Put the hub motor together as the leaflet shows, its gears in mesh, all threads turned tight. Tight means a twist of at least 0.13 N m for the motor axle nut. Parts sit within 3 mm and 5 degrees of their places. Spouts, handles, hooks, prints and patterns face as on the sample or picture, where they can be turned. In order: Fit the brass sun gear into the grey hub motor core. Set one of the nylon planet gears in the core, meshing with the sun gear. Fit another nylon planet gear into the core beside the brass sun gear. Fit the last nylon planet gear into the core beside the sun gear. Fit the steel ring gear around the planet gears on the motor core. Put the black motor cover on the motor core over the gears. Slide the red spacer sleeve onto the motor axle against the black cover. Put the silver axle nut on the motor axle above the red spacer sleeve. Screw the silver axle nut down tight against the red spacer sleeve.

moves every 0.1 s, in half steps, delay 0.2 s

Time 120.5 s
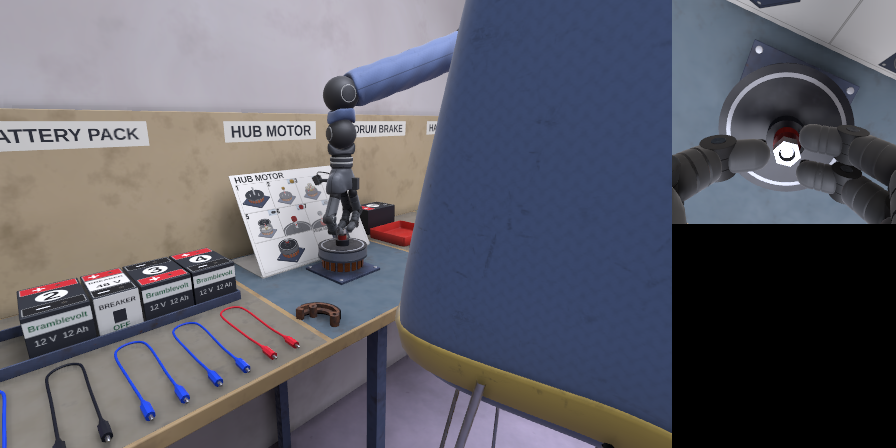C514 R505565493499600499540501591020t500478658i515521660m485521660e598439528

R501496498502488499500t500504500i500495500m500495500
Rt500503500i500495500m500495500
Rt500498500i500495500m500495500
Ri500500499m500495500
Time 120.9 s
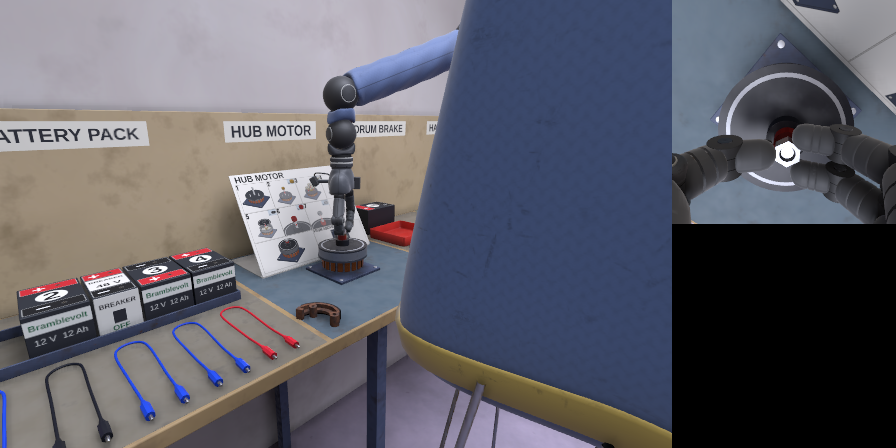C514 R505565493500600500518500598010t500483659i515515660m485515660e598438528

Rm500495500
Rm500494500
Rt500502500i500498500m500499499
R499498496500504500500t500505498i500496499m500497497
R499498496500536500500t500508497i500493498m500495496
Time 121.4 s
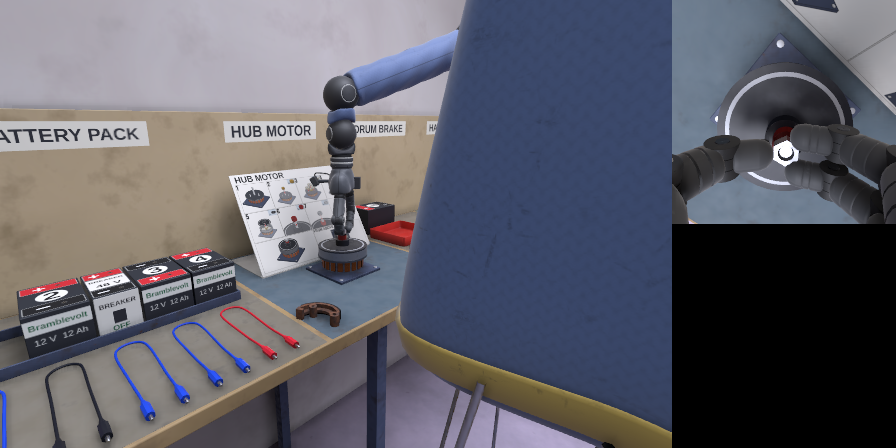C514 R506565493500600500518500598010t500480659i515514660m485511661e598438528

R499498496500574500500t500508496i500493497m500494496
R499498496501590502500m500493496e504510501
R499498496501596502500i500493497
R499498498500596500500t500506497e502508501
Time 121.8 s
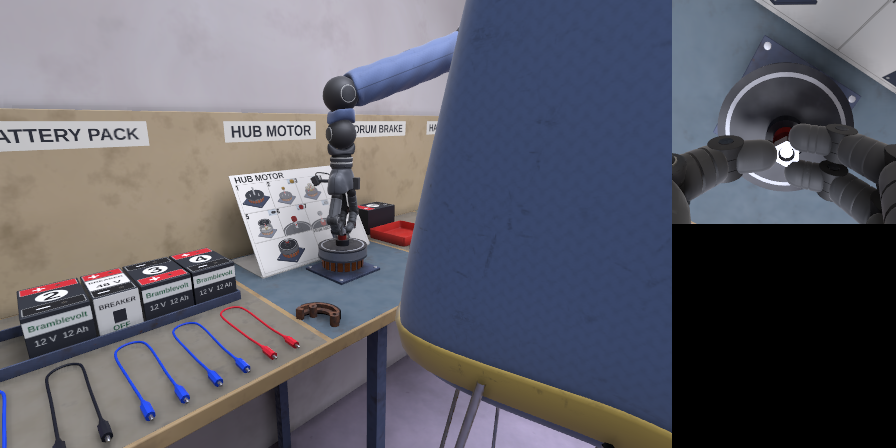C514 R505566493500600500543500590006t500483658i515513660m485511661e598439528

R499498498498594501500
R499498498498594501500e502508499
R499498498500596500500
R499498498500594500500
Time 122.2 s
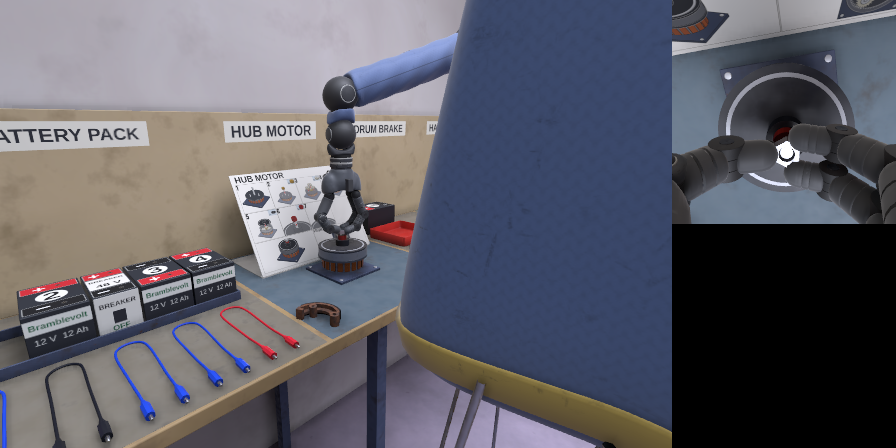C514 R505566494499600500592500540006t500484658i515513660m485511660e599440529

R501498498500594500500e504508501
R501498498500594500500
R501498498500596500500
R501498498501596502500e506510500
